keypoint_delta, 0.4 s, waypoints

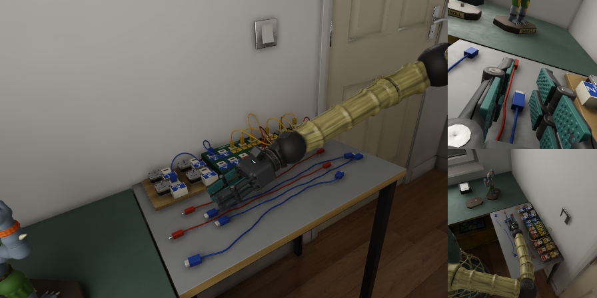R -57 402 530, -85 25 -47, -48 0 88, 31. Base. Camera 1174, -5 46 89, 99 11 0

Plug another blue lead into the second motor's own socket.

R488511499501501500501500500 B500500500
